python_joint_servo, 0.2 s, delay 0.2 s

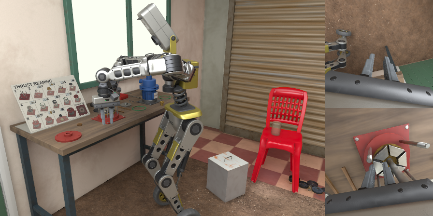R joints 80 64 -97 126 -106 75 -56, 361 -222 70, 10 6 -99, 85 51 12, 20. L joints 115 50 -122 83 -72 80 -63, 500 330 182, 0 0 -100, 100 1 0, 24. Torso joints 404. Base. Camera 709 1414 591, -38 -87 -31, -92 40 0
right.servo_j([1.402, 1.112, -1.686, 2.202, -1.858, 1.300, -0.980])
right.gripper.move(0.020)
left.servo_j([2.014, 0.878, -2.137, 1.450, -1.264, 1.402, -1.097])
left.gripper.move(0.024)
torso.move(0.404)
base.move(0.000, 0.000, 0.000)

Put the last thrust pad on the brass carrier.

right.servo_j([1.398, 1.110, -1.688, 2.199, -1.864, 1.296, -0.979])
right.gripper.move(0.030)
left.servo_j([2.012, 0.877, -2.137, 1.447, -1.264, 1.402, -1.098])
